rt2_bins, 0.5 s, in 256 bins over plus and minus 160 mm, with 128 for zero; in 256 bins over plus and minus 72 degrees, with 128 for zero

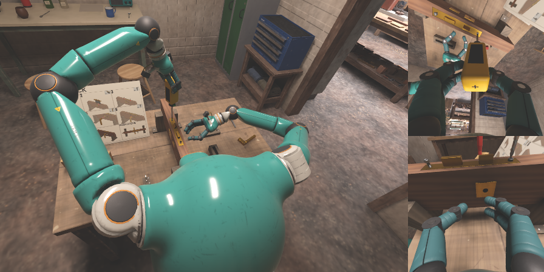R 416 -70 142, 2 90 -43, 100 -2 -1, 30, tips 0 -24 145, 12 23 147, -12 23 146. L 480 0 389, 12 -32 -94, 93 36 0, 36, tips 0 27 146, 12 -27 147, -12 -26 147. Base. Camera -170 162 856, 58 -31 -75, -35 -93 11

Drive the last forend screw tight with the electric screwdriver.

0 128 128 128 128 128 128 194 128 128 128 128 128 128 128 128 128 43 127 129 129 129 127 213 128 128 128 128 127 129 128 128 128 128 128 128
